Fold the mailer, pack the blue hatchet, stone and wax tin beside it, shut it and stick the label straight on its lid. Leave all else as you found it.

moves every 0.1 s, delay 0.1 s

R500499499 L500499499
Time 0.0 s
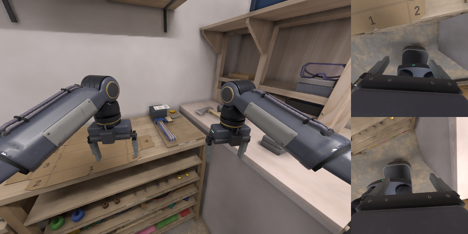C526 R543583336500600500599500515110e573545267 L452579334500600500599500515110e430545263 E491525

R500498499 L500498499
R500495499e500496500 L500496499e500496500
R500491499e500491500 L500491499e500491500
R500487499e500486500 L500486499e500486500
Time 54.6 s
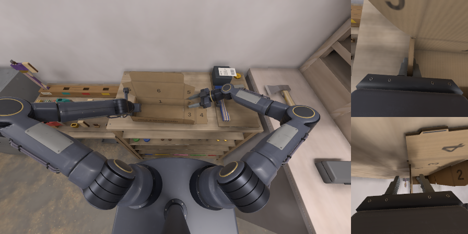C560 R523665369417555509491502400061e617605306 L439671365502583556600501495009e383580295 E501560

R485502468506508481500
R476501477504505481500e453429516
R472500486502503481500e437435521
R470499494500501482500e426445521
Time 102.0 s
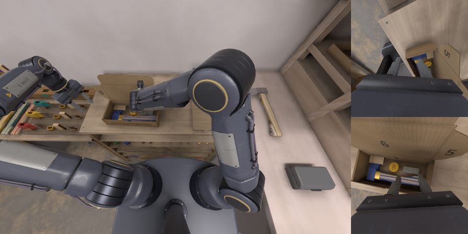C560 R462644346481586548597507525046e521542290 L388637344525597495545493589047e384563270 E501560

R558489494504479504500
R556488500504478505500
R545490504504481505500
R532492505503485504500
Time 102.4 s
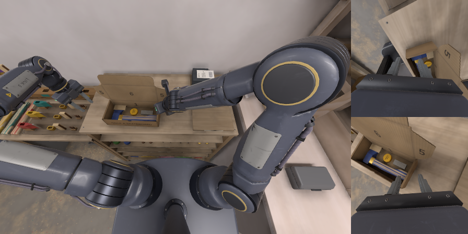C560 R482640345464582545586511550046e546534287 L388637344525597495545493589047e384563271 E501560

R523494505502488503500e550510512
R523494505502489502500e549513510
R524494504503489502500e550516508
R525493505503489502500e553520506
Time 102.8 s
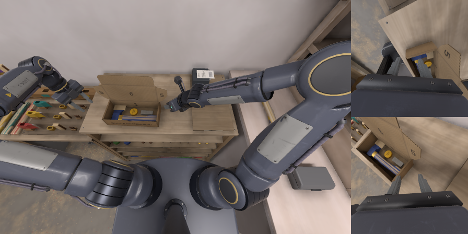C560 R494636347451578539573512567046e568537290 L388637344525597495545493589047e384563270 E501560

R525493505503489503500e553524504
R524493504502489503500e550526502
R525493504503488503500e547527499
R527493506503487503500e546531497
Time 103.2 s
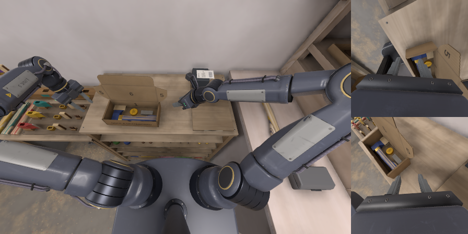C560 R504634349442575533561512578046e590547292 L388637344525597495545493589047e383564270 E501560

R535492509504483504500e551541495
R542491513504480505500e553550495
R541494517504481506500
R535498518504484505500
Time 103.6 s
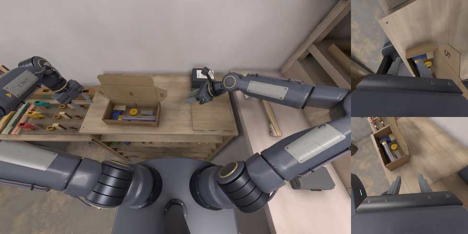C560 R518630354431569521539511591046e610562290 L388637344525597495545493589047e383563270 E501560

R530500519504485504500
R529500519504486503500
R530500519503486503500
R529500517503487503500
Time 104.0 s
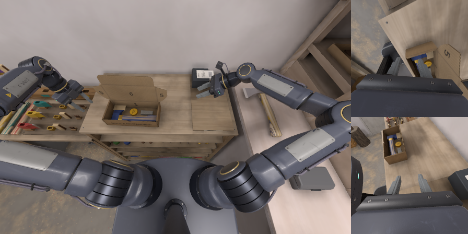C560 R531630362424564509518508598046e620580292 L388637343525597495545493589047e383563270 E501560

R521500513502490502500
R514500509502493501500
R506500503
R502500500
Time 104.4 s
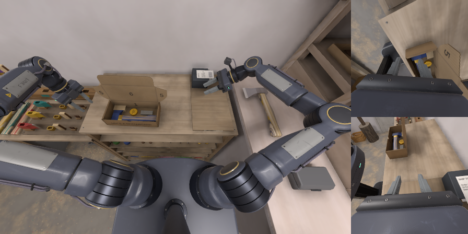C560 R539631367421562501505505600046e620589297 L388637343525597495545493589047e383563270 E501560

R501499499500500500500
hold
hold
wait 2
R499500499
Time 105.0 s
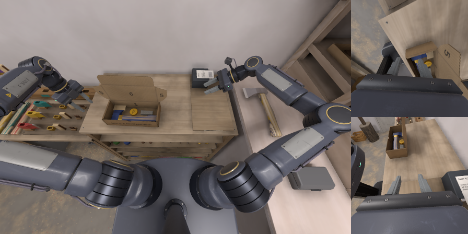C560 R539630367421562500505506600046e620589297 L388637343525597495545493589047e383563270 E501560

hold
hold
hold
B500502500
B499511500
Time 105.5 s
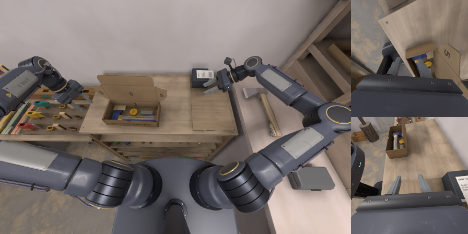C560 R539631367421562500505506600046e620589297 L388637343525597495545493589047e383563270 E501560

B498525500
B498540499
B497552499
B496558499
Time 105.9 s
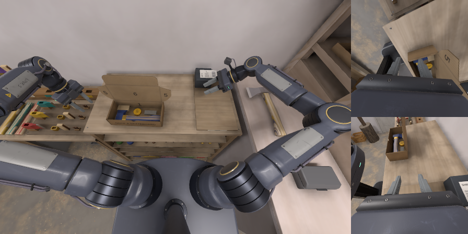C560 R538631368421561500505506600046e619589297 L387636343524597495545493589047e382563270 E501560

B496561500
B497556500
B497546500
B498533499
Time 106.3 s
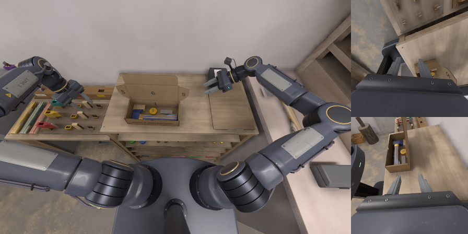C560 R539631368421562501505505600046e618589297 L388637343525597495545493589047e381563270 E501560

B499517499
hold
hold
hold
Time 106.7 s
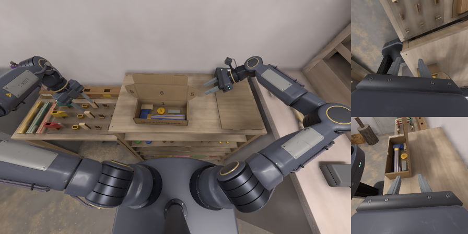C560 R540631368421562501505506600046e621589297 L389637343525597495545493589047e384563270 E501560

hold
hold
hold
hold
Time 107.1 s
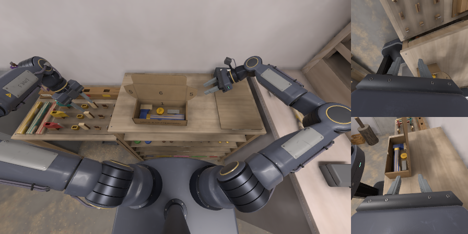C560 R539631367421562500505506600046e620589297 L388637343525597495545493589047e383563270 E501560

L509497508499498500500
L519495519498496500500
L531493531497494501500
L538492538496492501500
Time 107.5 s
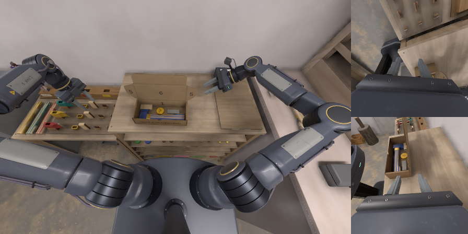C560 R539631368421562501505506600046e620589297 L391636347525597494543494590047e384564274 E501560

L542491542496491501500
R499500499500500500494 L542491543496491501500
R495502499 L543491542496491501500
R489506499 L542493537496491500493
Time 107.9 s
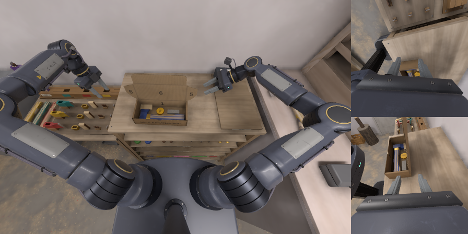C560 R539631367421562501505506600046e620589297 L406633362524597491533500594047e389568292 E501560

R483510498 L542498525498494500500
R480513498500500500486 L539504510499496500479
R480513498 L536508498
R482512499 L533509493
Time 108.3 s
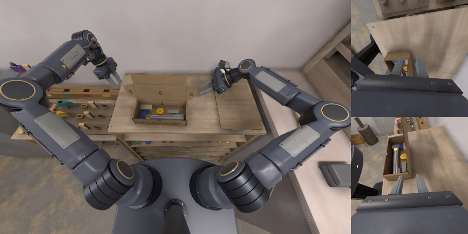C560 R533635367421562500505506600027e619591299 L425632375525596489522505597027e396571304 E501560

R486510499 L524507493
R489507499501500500474 L516504495500500500474
L509502497
R498500499 L503500498
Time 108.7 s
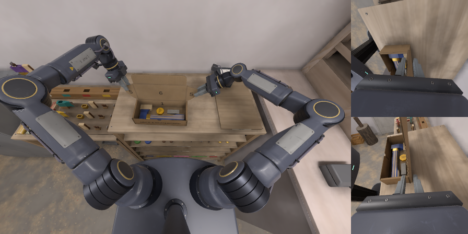C560 R526639367421562500505505600013e617592303 L435635374525596489522505598013e397570305 E501560

hold
hold
hold
R500499498500501500500 L501499498500499500500
R499499496500506500500 L501499496500493500500
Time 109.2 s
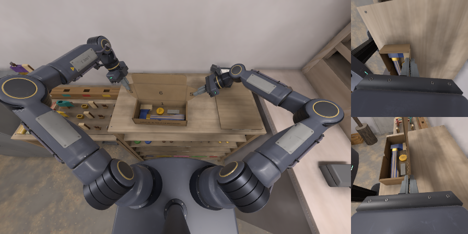C560 R526640367421562501505505600002e617592303 L436636373525596489521505598002e397570305 E501560

R498499494500513500500 L501499493501485500500
R498499491501520499500 L501499490501478501500
R497499490501524499500 L501499489501473501500
R496499490501526499500 L502499489501471501500
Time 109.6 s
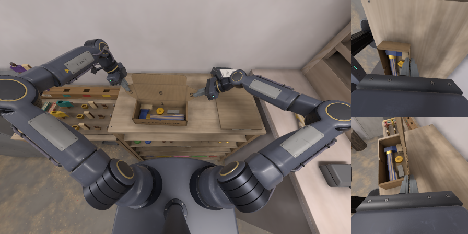C560 R526640365424562518526504596002e619587297 L436636371526597497498504600002e396567301 E501560

R494500490501527499500 L503499489501471501500
R493500490501527498500 L504499489501471501500
R492501490500526498500 L505499489501471501500
R493501491500522499500 L505499490501474500500
